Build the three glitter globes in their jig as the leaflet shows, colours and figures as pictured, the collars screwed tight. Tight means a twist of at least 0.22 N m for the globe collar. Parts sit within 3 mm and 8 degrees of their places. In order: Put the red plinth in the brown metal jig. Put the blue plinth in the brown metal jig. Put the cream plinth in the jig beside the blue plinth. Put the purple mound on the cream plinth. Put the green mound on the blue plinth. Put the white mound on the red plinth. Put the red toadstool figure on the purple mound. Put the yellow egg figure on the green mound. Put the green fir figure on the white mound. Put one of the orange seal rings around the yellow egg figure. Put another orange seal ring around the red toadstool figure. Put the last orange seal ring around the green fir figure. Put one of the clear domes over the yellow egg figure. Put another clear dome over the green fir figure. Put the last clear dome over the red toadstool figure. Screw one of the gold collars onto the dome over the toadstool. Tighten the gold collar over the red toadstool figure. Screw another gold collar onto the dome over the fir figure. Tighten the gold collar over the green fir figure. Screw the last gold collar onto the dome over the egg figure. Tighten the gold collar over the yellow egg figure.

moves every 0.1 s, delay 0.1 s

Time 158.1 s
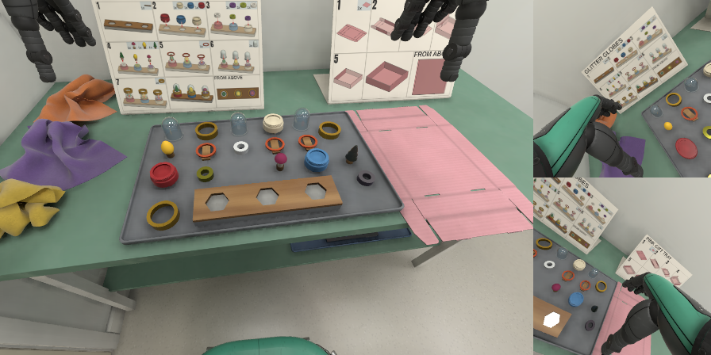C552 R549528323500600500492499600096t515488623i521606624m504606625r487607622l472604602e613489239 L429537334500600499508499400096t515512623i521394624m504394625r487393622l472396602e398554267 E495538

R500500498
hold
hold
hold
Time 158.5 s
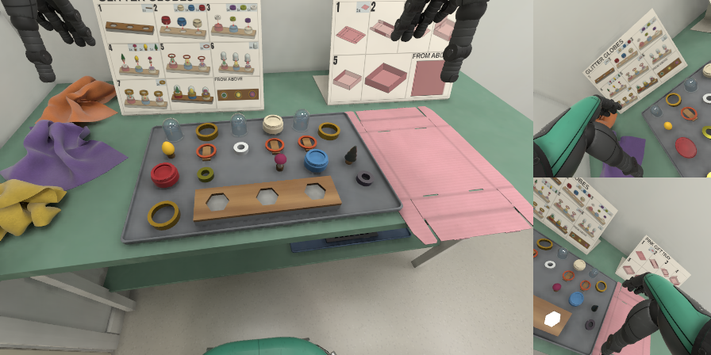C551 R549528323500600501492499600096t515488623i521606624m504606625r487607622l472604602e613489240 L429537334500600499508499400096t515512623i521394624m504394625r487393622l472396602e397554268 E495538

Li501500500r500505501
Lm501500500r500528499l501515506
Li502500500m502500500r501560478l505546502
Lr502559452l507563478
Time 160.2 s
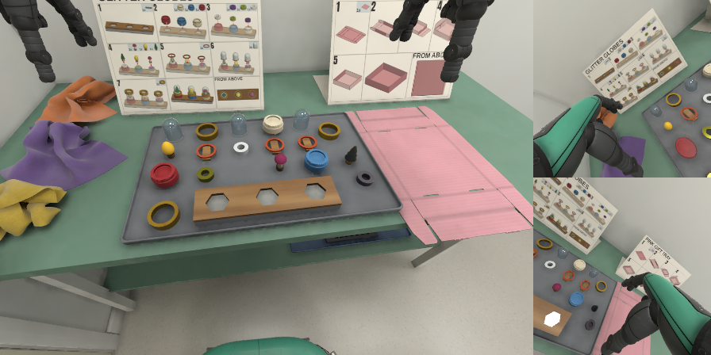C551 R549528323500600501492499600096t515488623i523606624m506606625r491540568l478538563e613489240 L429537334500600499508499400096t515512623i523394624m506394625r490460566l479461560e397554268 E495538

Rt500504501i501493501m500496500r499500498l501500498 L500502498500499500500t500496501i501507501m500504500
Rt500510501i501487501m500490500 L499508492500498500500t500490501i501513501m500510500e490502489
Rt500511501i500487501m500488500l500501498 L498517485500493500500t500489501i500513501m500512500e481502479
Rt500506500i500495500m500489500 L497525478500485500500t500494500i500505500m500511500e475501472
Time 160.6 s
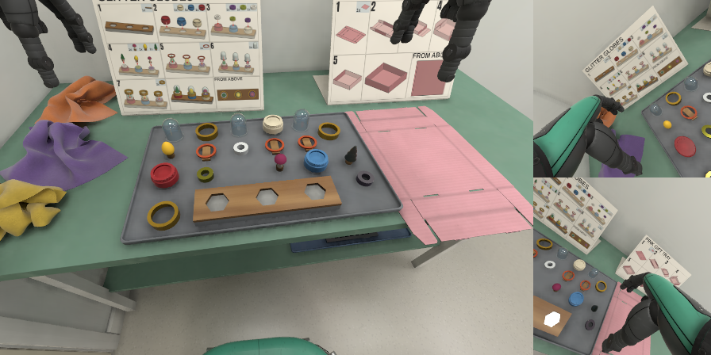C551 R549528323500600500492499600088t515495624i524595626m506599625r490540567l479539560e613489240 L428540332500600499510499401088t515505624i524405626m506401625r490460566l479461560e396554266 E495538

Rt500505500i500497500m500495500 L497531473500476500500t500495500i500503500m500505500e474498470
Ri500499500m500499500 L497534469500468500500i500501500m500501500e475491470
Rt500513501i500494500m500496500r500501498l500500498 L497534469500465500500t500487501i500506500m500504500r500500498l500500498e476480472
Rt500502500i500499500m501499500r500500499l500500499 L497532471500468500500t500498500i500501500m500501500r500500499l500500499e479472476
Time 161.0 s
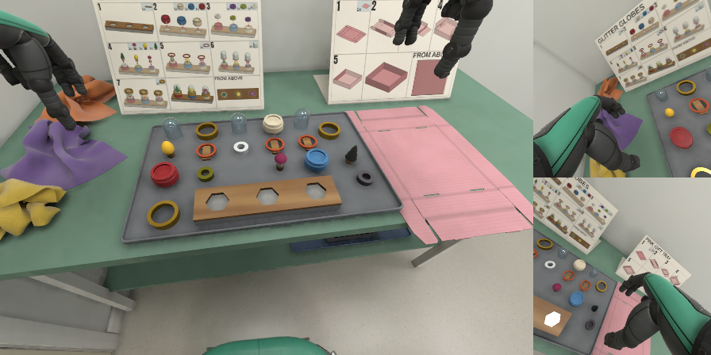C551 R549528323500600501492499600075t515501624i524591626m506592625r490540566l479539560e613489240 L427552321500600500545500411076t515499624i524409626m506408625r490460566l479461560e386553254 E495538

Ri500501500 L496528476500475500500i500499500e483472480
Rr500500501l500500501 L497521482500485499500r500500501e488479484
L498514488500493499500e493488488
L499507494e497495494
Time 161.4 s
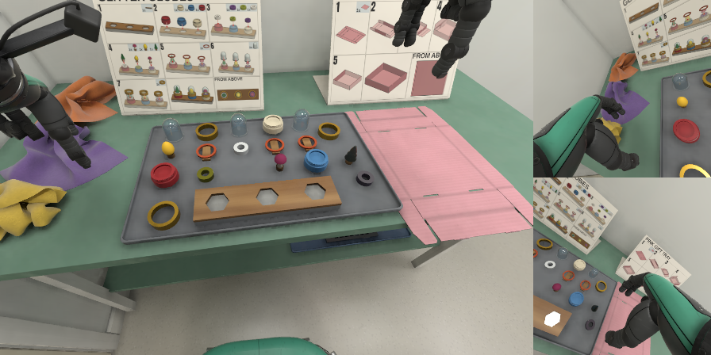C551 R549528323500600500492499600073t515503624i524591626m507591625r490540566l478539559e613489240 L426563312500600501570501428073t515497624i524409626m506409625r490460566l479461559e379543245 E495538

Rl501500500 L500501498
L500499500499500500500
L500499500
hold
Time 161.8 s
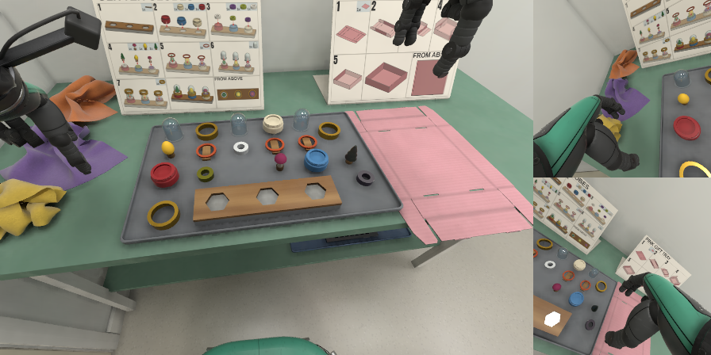C551 R549528323500600501492499600073t515503624i524591626m507591625r490540566l479539560e613489240 L426564311500600500571500429073t515497624i524409626m506409625r490460566l479461559e378541244 E495538

hold
R501500500
R503500500500501500500
R507501501500503501500
R512502502500504502500
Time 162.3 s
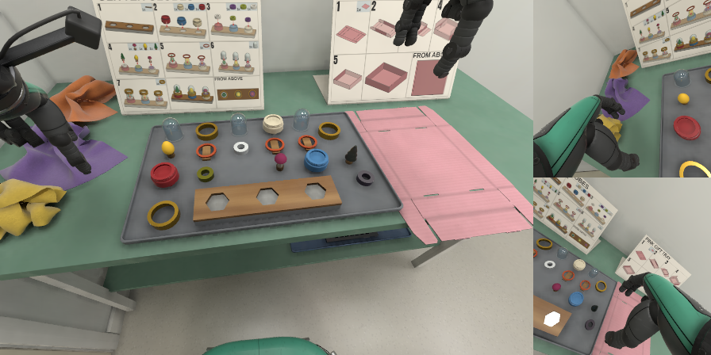C551 R549528323500600501492499600073t515503624i524591626m507591625r490540566l479539560e613489240 L426564311500600500571500429073t515497624i524409626m506409625r490460566l479461559e378542244 E495538

R516504502500506503500e507507494
R520506502500508503500e508509492
R523507501500509503500e509512491
R525510502500510504500e511517492
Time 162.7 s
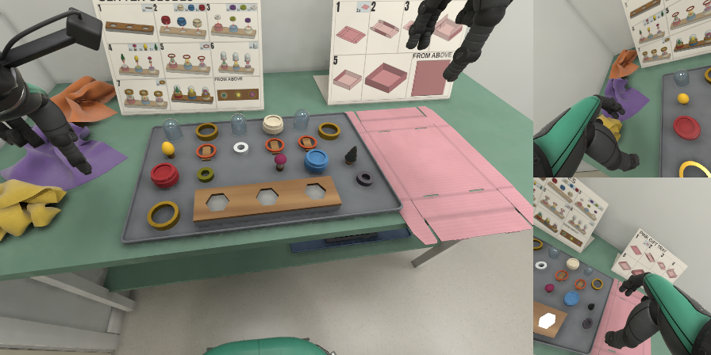C551 R555530324496600501500499600073t515503624i524591626m507591625r490540566l479539560e616492238 L426564311500600500570500429074t515497624i524409626m506409625r490460566l479461559e378542244 E495538

R526512502500510505500e512519492
R526516501499511506500e513521492
R525519500498511507500e513524493
R523523500498512507500e512527495
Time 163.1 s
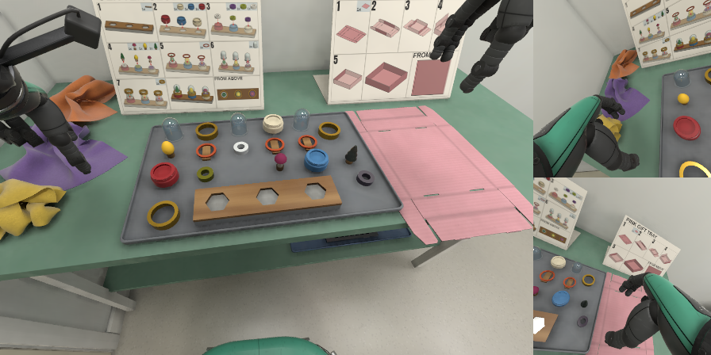C551 R566534325488599501515500599073t515503624i524591626m507591625r490540566l479539560e621500234 L426564311500600500570500429074t515497624i524409626m506409625r490460566l479461559e378542244 E495538

R519526501498511507500
R512529502498509508500
R504532504499506507500e509535504
R494534507502501506500e507537507
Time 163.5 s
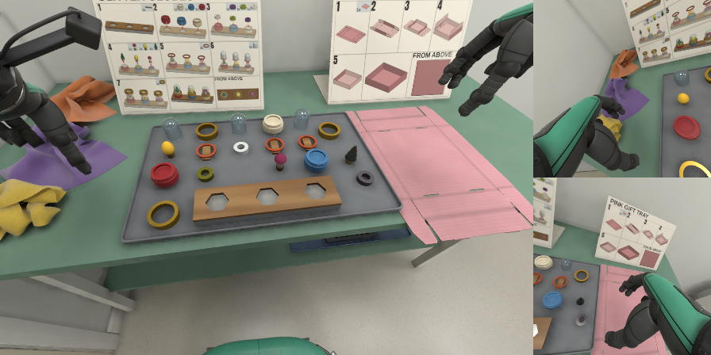C551 R573544326477597501529506596073t515503624i524591626m507591625r490540566l479539560e626513233 L426564311500600500571500429074t515497624i524409626m506409625r490460566l479461559e378542244 E495538

R480531514509490502500e504535511
R464521521520476496500e502530513
R457506523529466489500
R457491520536461483500
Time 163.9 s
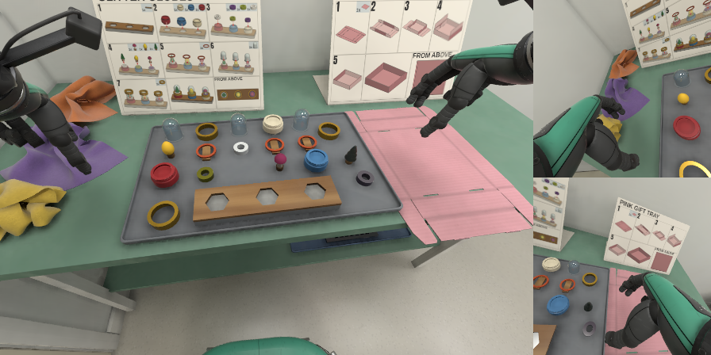C551 R566557332473596510516495599073t515503624i524591626m507591625r490540566l479539560e628527237 L426564311500600500571500429074t515497624i524409626m506409625r490460566l479461559e378542244 E495538

R460481515541459477500
R463471511548459471500
R466464507553460465500
R469459502558463459500
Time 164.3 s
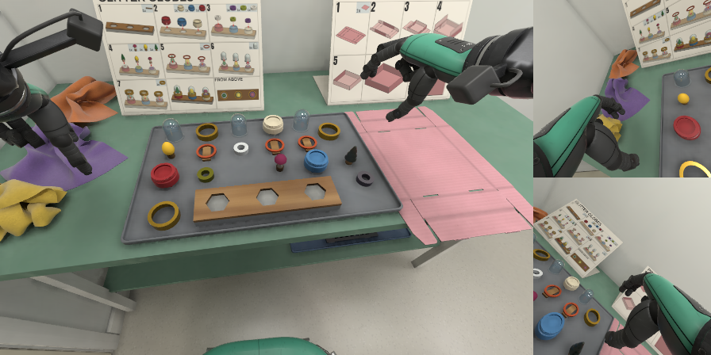C551 R550550340486585550456450574073t515503624i524591626m507591625r490540566l479539560e628531239 L426564311500600500571500429074t515497624i524409626m506409625r490460566l479461559e378542244 E495538

R473455499562468455500
R476455494565473452500
R477457489566478451500
R477462483567481450500
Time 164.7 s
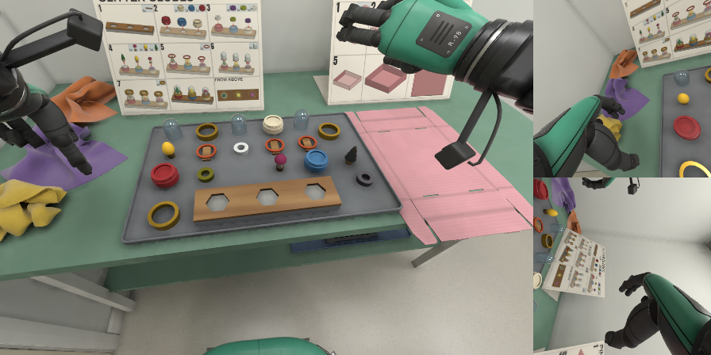C551 R539531341489527596407464499073t515503624i524591626m507591625r490540566l479539560e628530238 L426564311500600500571500429074t515497624i524409626m506409625r490460566l479461559e378542244 E495538

R477469477567483451500e500505501 Le500501500
R477480473566484452500
R476483469567484453500
R478506467563484453500
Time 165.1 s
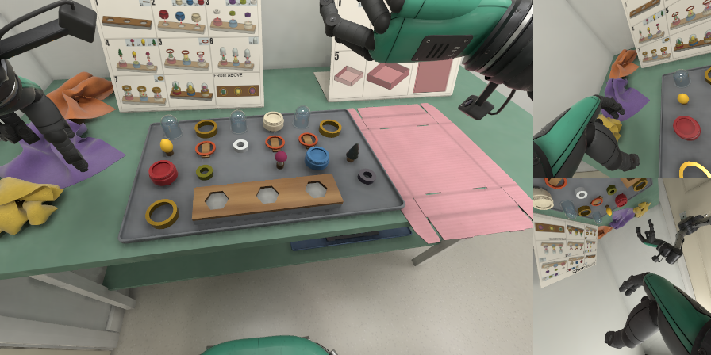C552 R528514331459455579413546481073t515503624i524591626m507591625r490540566l479539560e628530237 L426562311500600500570500429074t515497624i524409626m506409625r490460566l479461559e378541243 E495538

R482513468561483454500
R487523472559482455500
R493531476556481456500
R500537480552481457500
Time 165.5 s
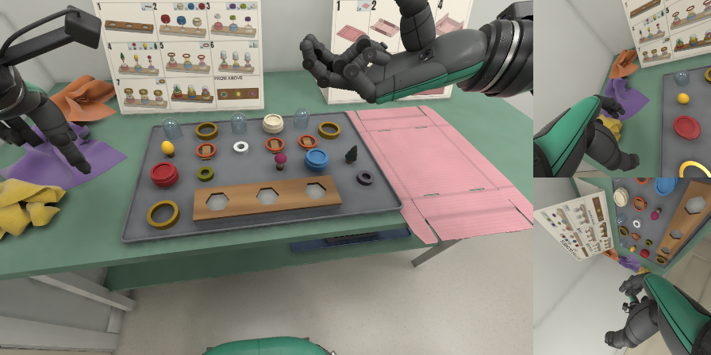C551 R519520317413454519460587528073t515503624i524591626m507591625r490540566l479539560e628531239 L426564311500600500571500429074t515497624i524409626m506409625r490460566l479461559e378541244 E495538

R507541486548481457500
R513542492544481458500
R520541499540480459500
R526538504535481460500e500501503
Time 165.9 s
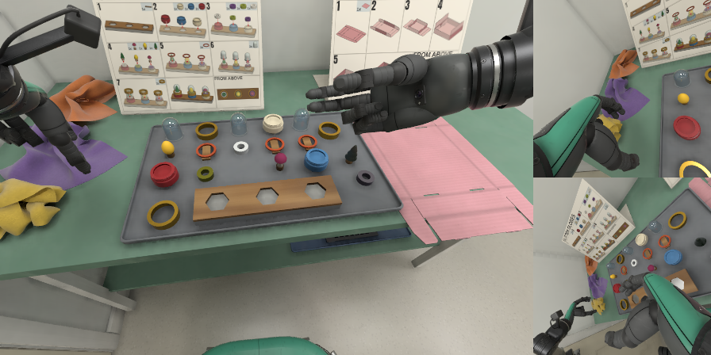C551 R520538309403514480492563578073t515503624i524591626m507591625r490540566l479539560e628531239 L426563311500600500571500429074t515497624i524409626m506409625r490460566l479461559e378541244 E495538

R530534507531482462500e500500502
R533528509527484464500e500499501
R534524511524485466500e500501502
R534518513520487468500e500501502
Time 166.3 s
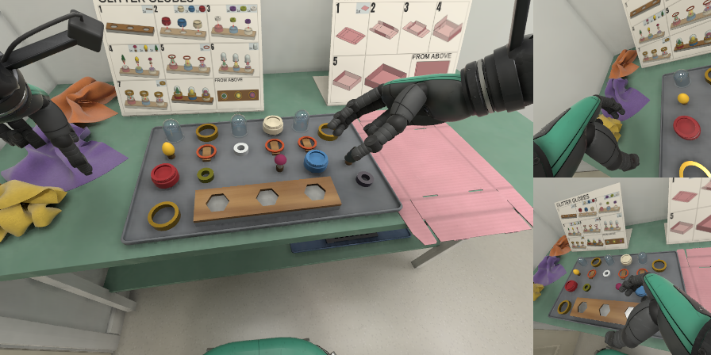C551 R533555312432570477493525596073t515503624i524591626m507591625r490540566l479539560e628532240 L426564311500600500571500429074t515497624i524409626m506409625r490460566l479461559e378542244 E495538

R533514512517488470500e500500502
R531509511514490473500e500500502
R528507510511491476500e500495500 Le500500501
R525503509509493480500
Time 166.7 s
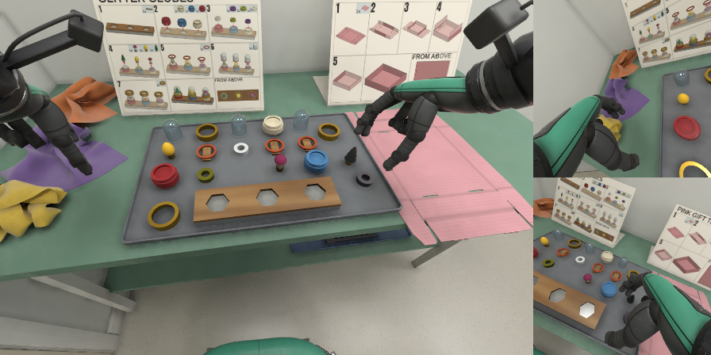C551 R549563318471595490483506598073t515503624i524591626m507591625r490540566l479539560e628532241 L426564311500600500570500429074t515497624i524409626m506409625r490460566l479461559e378542244 E495538

R523501509508494482500
R518503506505496485500
R511501504503497491500
R507500502502498495500
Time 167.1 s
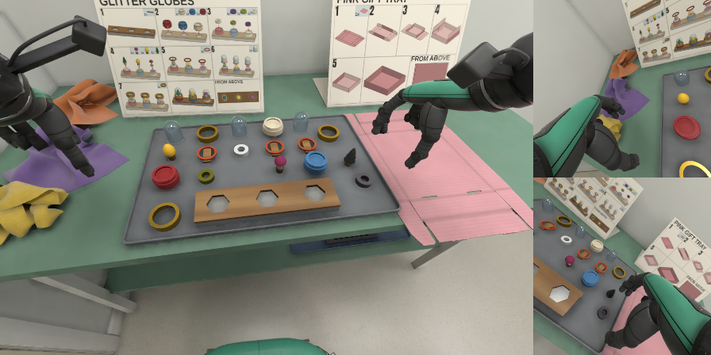C551 R558565322495600498476501597073t515503624i524591626m507591625r490540566l479539560e627532241 L426565311500600500571500429074t515497624i524409626m506409625r490460566l479461559e378542244 E495538

hold
hold
hold
hold
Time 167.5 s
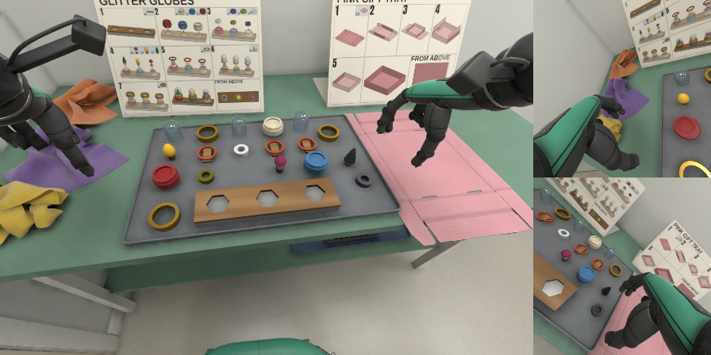C551 R560565322500600500474500597073t515503624i524591626m507591625r490540566l479539560e628531241 L426565311500600500571500429074t515497624i524409626m506409625r490460566l479461559e378542244 E495538

B501497501
B505486506
B511471512
R504501502500500500500 B515462515
R506503503 B515463514
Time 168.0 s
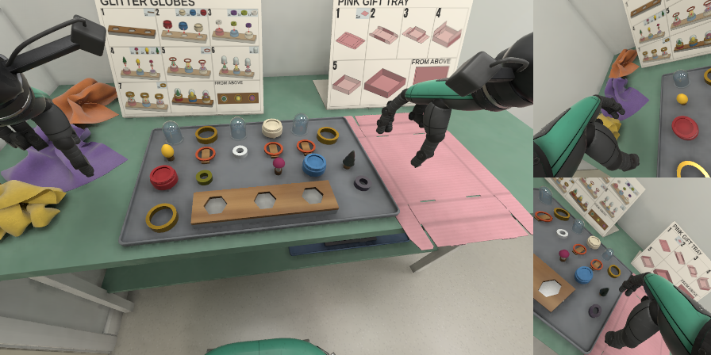C551 R561564323501600500474500597073t515503624i524591626m507591625r490540566l479539560e629532242 L426565312501600500571500429074t515497624i524409626m506409625r490460566l479461559e380543245 E495538

B510474510
hold
hold
hold
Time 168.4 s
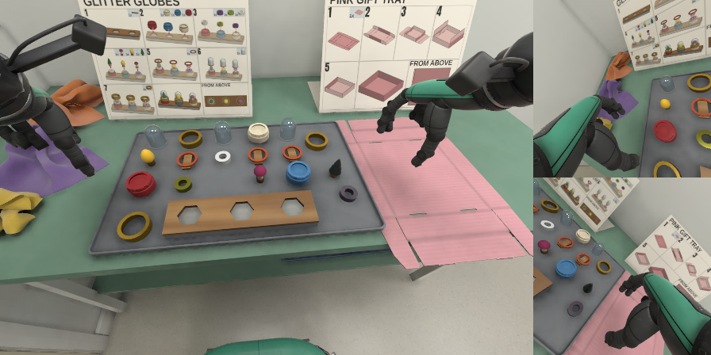C551 R560565322500600500474500597073t515503624i524591626m507591625r490540566l479539560e626531240 L425565311499600499570500429074t515497624i524409626m506409625r490460566l479461559e376542243 E495538

hold
hold
hold
hold
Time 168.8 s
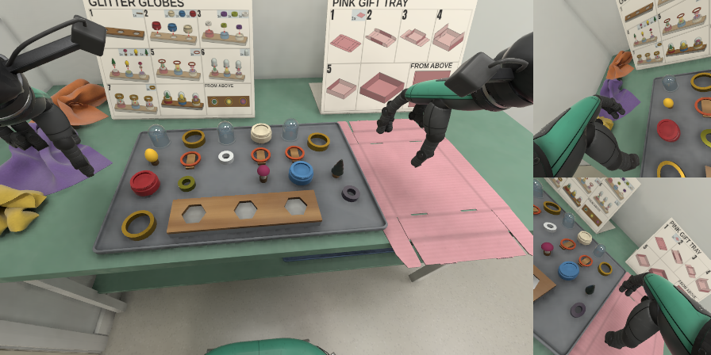C551 R560565322500600500474500597073t515503624i524591626m507591625r490540566l479539560e627531241 L426565311500600500571500429074t515497624i524409626m506409625r490460566l479461559e378542244 E495538

hold
hold
hold
hold
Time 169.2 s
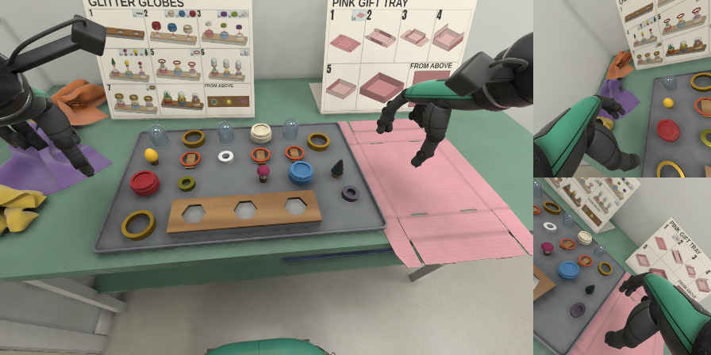C551 R560565322500600500474500597073t515503624i524591626m507591625r490540566l479539560e628532241 L426565311500600500571500429074t515497624i524409626m506409625r490460566l479461559e378542244 E495538

E507495
E517487
E522484
hold
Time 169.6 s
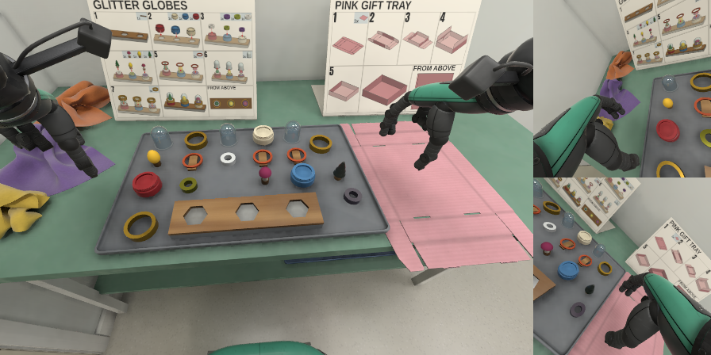C550 R562565321500600500476500597073t515503624i524591626m507591625r490540566l479539560e628532238 L427565313500600500569500428074t515497624i524409626m506409625r490460566l479461559e379543246 E496538

hold
hold
hold
hold
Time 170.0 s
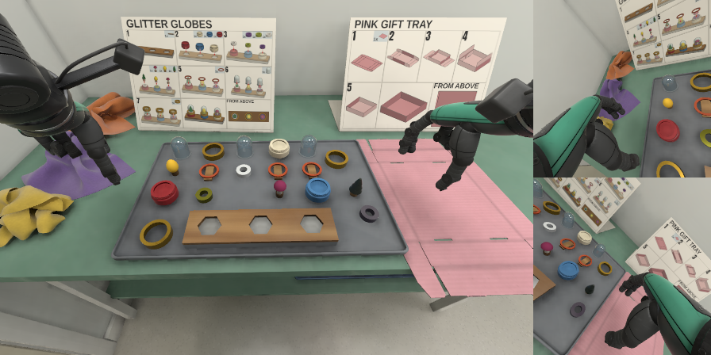C548 R568566317500600500482500598073t515503624i524591626m507591625r490540566l479539560e628533230 L432566316500600500565500424074t515497624i524409626m506409625r490460566l479461559e380544253 E500535

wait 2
L504507504
L509516508500501500500
L516527514500503500500
L519535518500504500500
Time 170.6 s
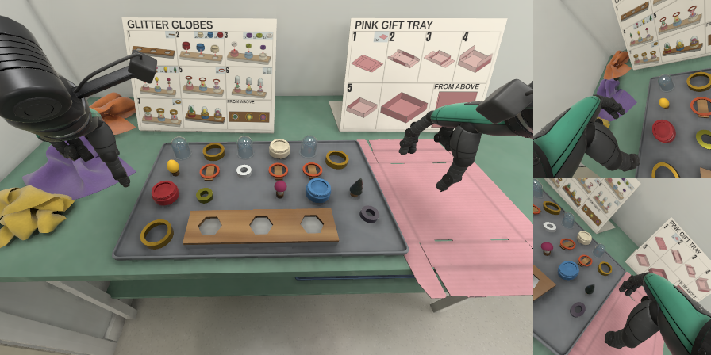C548 R568566317500600500482500598073t515503624i524591626m507591625r490540566l479539560e628533230 L435571318500600500564500423074t515497624i524409626m506409625r490460566l479461559e381545255 E500535

L520540518500505500500
L517539516500504500500
L511532510
L506523505500501500500
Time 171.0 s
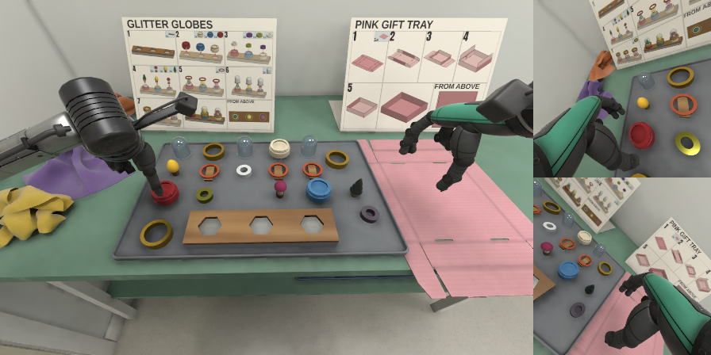C548 R568566317500600500482500598073t515503624i524591626m507591625r490540566l479539560e628533230 L442586325500600499559499420074t515497624i524409626m506409625r490460566l479461559e386552259 E500535

L502512502
hold
hold
hold
hold
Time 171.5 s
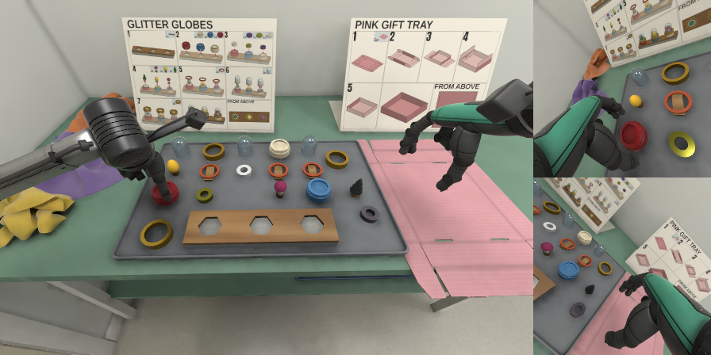C548 R568566317500600500482500598073t515503624i524591626m507591625r490540566l479539560e628533230 L443591326500600499559499419074t515497624i524409626m506409625r490460566l479461559e387555260 E500535

L500508500
L500516500501500500500
L500519499e498502496
L500515499
L500508500
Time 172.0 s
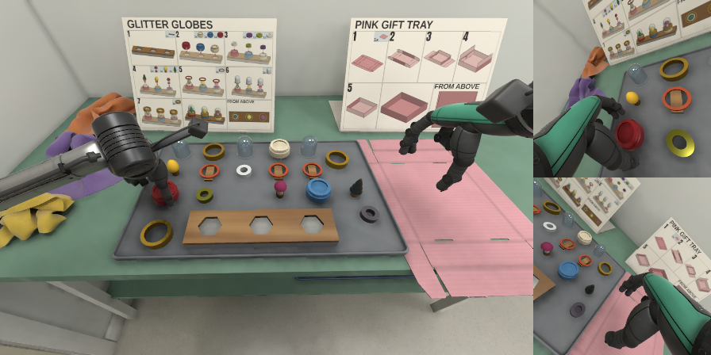C548 R568566317500600500482500598073t515503624i524591626m507591625r490540566l479539560e628533230 L443596326500600500559500419074t515497624i524409626m506409625r490460566l479461559e387556259 E500535

hold
hold
hold
Lt500494500i500505500m500506500
Lt500488500i500510500m500511500
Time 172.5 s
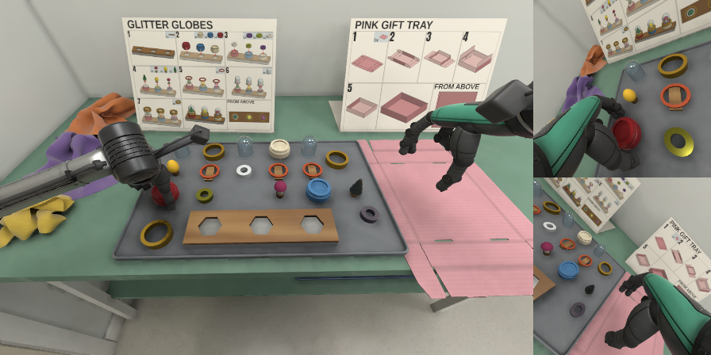C548 R568566317500600500482500598073t515503624i524591626m507591625r490540566l479539560e628533230 L443598326500600500559500419073t515497624i524409626m506409625r490460566l479461559e386556259 E500535

Lt500487500i500511500m501512500
Lt500489500i500511500m501512500
Lt500490500i500511500m500511500
Lt500498500i500501500m500501500
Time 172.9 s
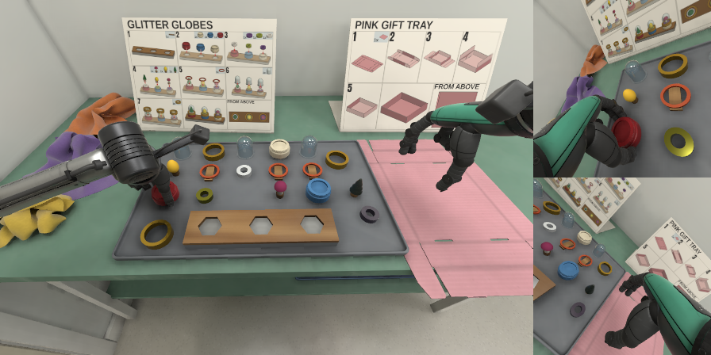C548 R568566317500600500482500598073t515503624i524591626m507591625r490540566l479539560e628533230 L443598326500600500559500419050t515486625i524421626m507421626r490460566l479461559e386556259 E500535

Lt501490498i499502499m499502498r500499498l500500498
Lt501483498i499504499m500505498r500500497
L500494500t501483498i499506499m500507498l501500497
L500482500t501483498i499510499m500510498r500500497
